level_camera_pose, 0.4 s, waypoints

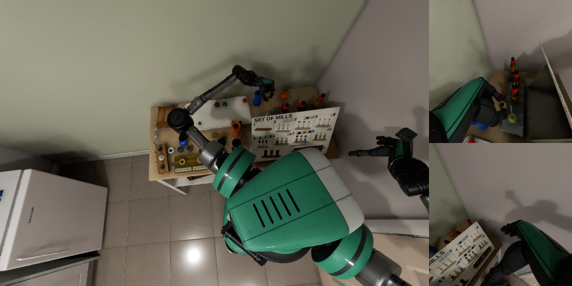R 433 632 217, -32 84 44, 90 13 42, 96, tips 15 -12 123, 21 106 124, 4 106 125, -13 107 122, -28 104 102. L 194 849 564, 27 89 -36, -80 0 -59, 5, tips 15 -31 124, 16 -59 126, 7 -44 68, -10 -41 61, -22 -40 55. Base. Camera 1070, -9 93 36, 100 9 0
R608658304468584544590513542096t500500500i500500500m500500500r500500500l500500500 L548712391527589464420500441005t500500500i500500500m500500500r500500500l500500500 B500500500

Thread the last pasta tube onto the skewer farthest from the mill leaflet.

L550712391526589464420500440000t500495499i500503499m500500501
